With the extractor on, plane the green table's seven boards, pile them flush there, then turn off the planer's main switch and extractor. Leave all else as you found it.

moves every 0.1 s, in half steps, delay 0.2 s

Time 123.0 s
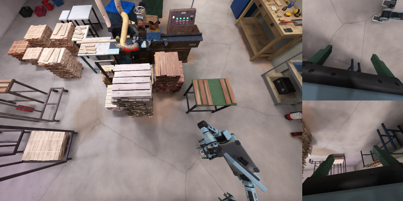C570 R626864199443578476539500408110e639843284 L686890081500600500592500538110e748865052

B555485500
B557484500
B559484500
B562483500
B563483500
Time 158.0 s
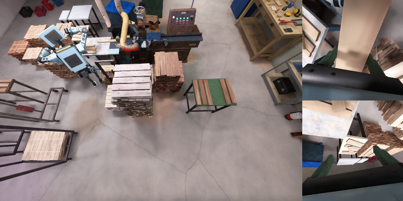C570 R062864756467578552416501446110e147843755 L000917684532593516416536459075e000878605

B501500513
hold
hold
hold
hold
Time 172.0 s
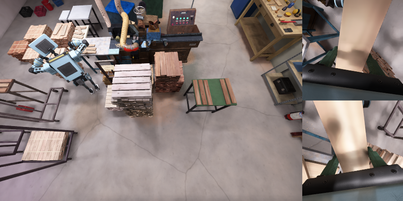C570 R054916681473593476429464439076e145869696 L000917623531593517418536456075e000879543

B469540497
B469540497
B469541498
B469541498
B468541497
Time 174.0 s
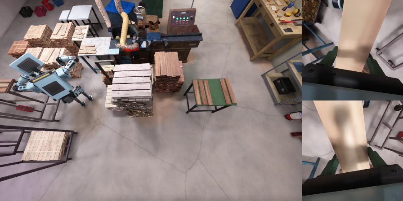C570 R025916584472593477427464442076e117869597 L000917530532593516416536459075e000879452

B483522499
B485520499
B487517498
B488515499
B490512499
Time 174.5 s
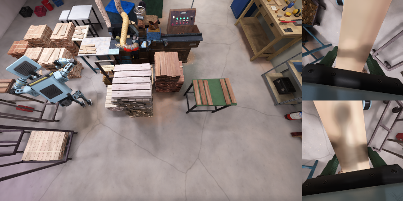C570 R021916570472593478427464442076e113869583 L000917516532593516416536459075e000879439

B492510499
B494508499
B496506500
B497503500
hold
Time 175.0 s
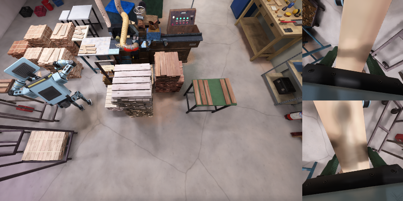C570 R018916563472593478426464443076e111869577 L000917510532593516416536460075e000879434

hold
hold
hold
hold
hold
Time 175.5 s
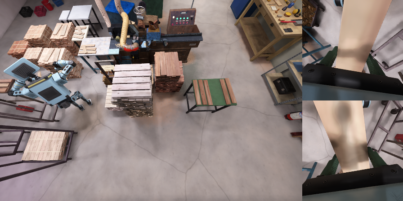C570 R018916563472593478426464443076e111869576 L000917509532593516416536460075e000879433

hold
hold
hold
hold
B499499499
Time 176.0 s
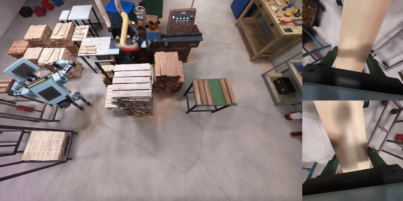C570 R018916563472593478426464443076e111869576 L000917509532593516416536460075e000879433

B497498498
B493497496
B489495493
B486493490
B483492489
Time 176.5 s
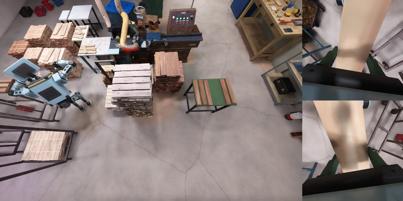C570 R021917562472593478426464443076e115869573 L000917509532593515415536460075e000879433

B480491487
B477489485
B473487482
B470486480
B467485478
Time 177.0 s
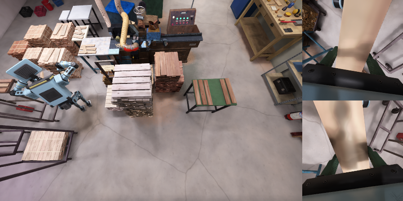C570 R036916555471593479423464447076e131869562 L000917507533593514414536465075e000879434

B465484477
B462482475
B459481473
B456480471
B453479469
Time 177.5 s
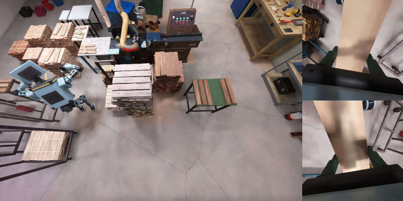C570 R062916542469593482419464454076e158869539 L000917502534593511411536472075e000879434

B451478467
B449477466
B446475465
B444474463
B442474462
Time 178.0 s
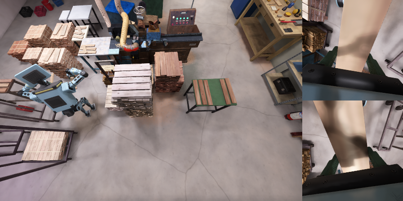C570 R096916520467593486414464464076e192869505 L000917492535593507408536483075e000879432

B440474461
B439473460
B437472458
B435471457
B434471456
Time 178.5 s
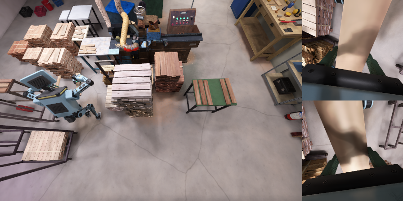C570 R133916488465593491410464477076e226869458 L031917475536593502407536497075e000879425

B433471456
B432470456
B431469455
B431469455
B431470454
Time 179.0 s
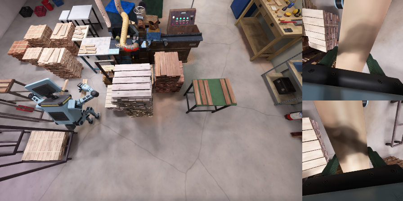C570 R169916446464593497407464492076e256869400 L066917450535593496407536513075e000879413

B430470454
B429469454
B429469454
B430469454
B430469454
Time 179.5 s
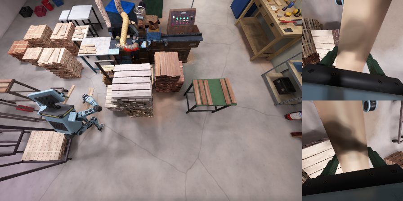C570 R198916396464593503407464509076e276869336 L098917417534593490411536528075e010879396

B431470455
B431470455
B433470455
B433470456
B434471457
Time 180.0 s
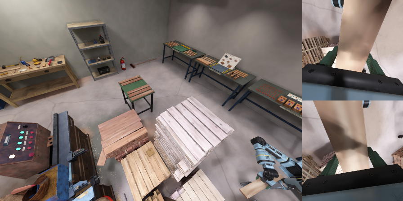C548 R801842269510593465526464410076e829794364 L818842168497593536506536407075e870804094

B435471457
B437472458
B439473460
B440474461
B442474462
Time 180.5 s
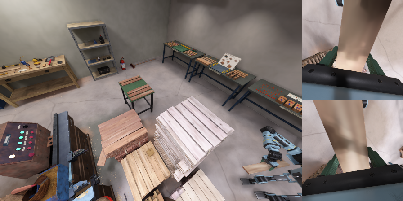C548 R841842306505593464511464407076e882794394 L841842203503593535491536407075e881804121

B444474463
B446476465
B449477466
B451478467
B453479469
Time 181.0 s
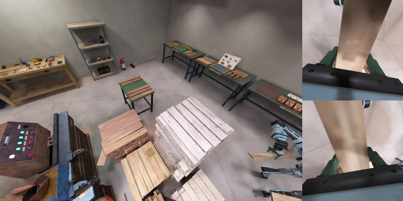C548 R880842331500593464498464407076e932794413 L866842230508593535478536409075e893804142

B456480471
B459481473
B462482475
B464483476
B467484478
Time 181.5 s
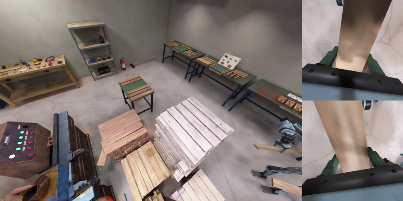C548 R913842348496593464488464408076e972794423 L888842248512593534468536412075e904804158

B470486480
B474488483
B477489485
B480490487
B483492488
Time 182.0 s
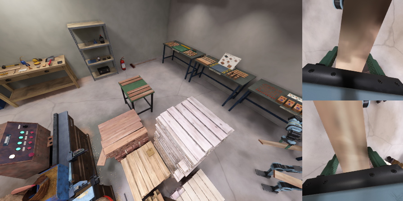C548 R936842357493593465481464409076e999794427 L904842259514593533462536415075e913804168

B486494490
B490495493
B493496496
hold
hold
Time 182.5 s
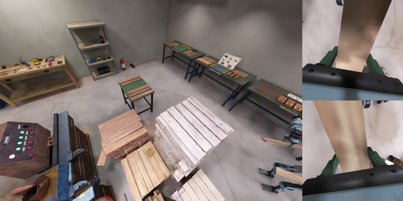C548 R948842360492593465478464409076e999794428 L912842264515593532459536416075e917804172

hold
hold
hold
hold
hold
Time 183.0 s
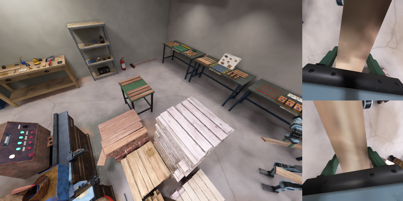C548 R948842361492593465478464409076e999794428 L912842265515593532459536416075e917804172

hold
hold
hold
B503500497
B509499490
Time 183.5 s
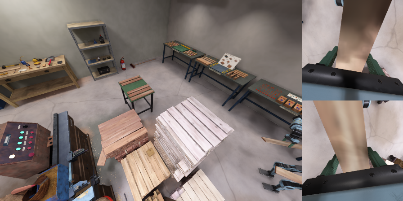C548 R948842361492593465478464409076e999794428 L912842265515593532459536416075e917804172

B516499480
B524498472
B531497463
B538495456
B544494448
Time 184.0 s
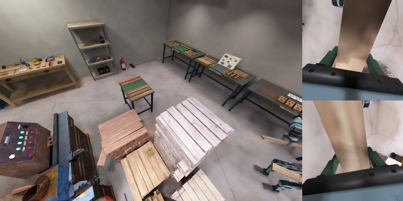C548 R946841369489593466472464411076e999794433 L904842275517593531453536419075e900804185

B549494442
B554493435
B558492430
B561491426
B565490422
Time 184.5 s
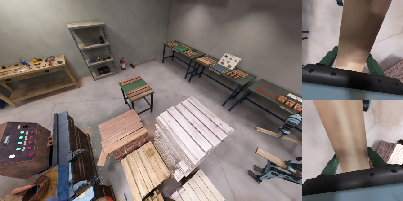C548 R945841395482593469453464419076e999794444 L883842313524593527437536431075e858804229

B567490420
B569490418
B568490418
B568489418
B567489419
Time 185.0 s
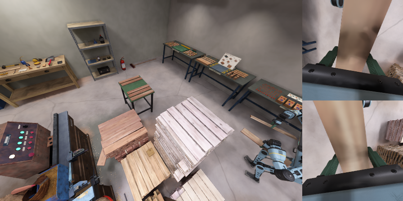C548 R951842432474593475431464437076e999794454 L869842372531593518419536453075e820804299

B565490421
B563491423
B560492428
B556493434
B551493440
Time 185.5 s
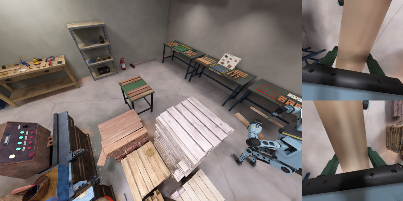C548 R970842465468593484416464460076e999794459 L873843432535593508409536479075e804804376

B545494446
B539495452
B533496460
B526497469
B519499477
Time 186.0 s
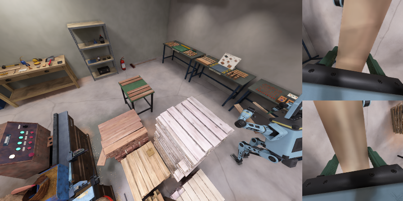C548 R988842485465593491409464478076e999794459 L886843472536593501407536498075e807804428

B512500486
B505500494
hold
hold
hold
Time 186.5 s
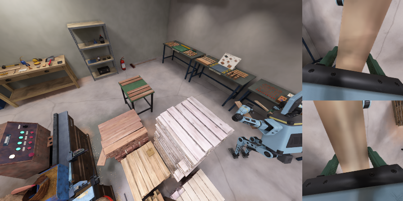C548 R993842489465593493408464484076e999794458 L891843483536593499407536504075e809804440

hold
hold
hold
hold
hold
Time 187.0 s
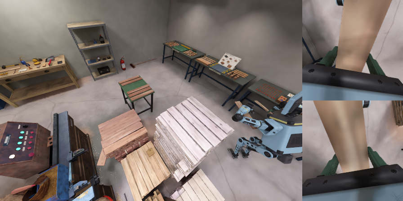C548 R993842489465593493408464484076e999794458 L891842483536593499407536504075e809804440

hold
hold
hold
B501500500
B503501501
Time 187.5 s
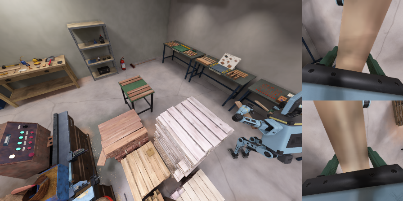C548 R993842489465593493408464484076e999794458 L891842483536593499407536504075e809804440

B507502502
B511504502
B514505502
B517505503
B521506504
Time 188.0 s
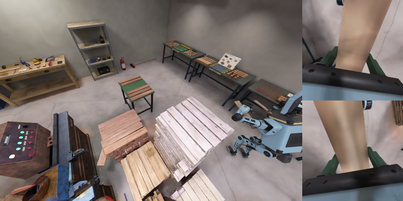C548 R992842493465593493408464483076e999794463 L889842486536593499407536503075e807804443

B524507505
B527509505
B530510506
B533510506
B536511507
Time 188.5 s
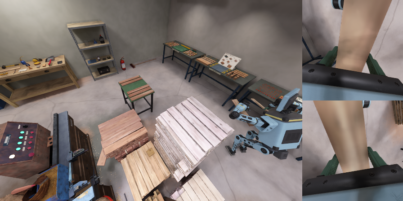C548 R985842506465593493409464482076e999794479 L883842497536593500407536502075e801804454

B539512507
B542513508
B545514509
B548516509
B550516509
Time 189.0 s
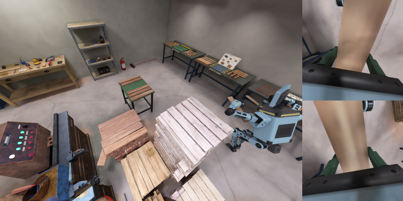C548 R974842527465593492409464479076e999794503 L872842515536593501407536499075e791804471

B552517510
B554517511
B557518511
B559519511
B561520511
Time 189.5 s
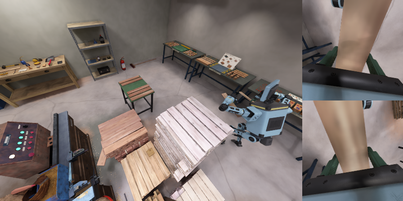C548 R958842555465593490410464476076e999794535 L856842540536593502407536495075e776804492

B563520512
B565521513
B566521513
B568522513
B568522513
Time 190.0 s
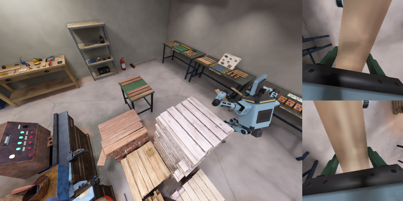C548 R937842588466593489411464472076e999794573 L836842568535593504407536491075e758804518

B569522513
B571522513
B572523514
B572523514
B573524514
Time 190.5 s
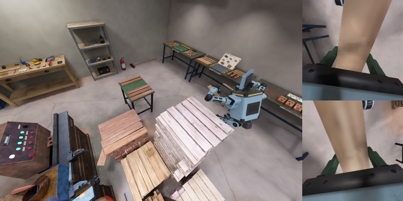C548 R912842624466593487413464467076e999794613 L812842599535593506408536487075e737804545

B573524514
B574524514
B573523514
B573523514
B573524514
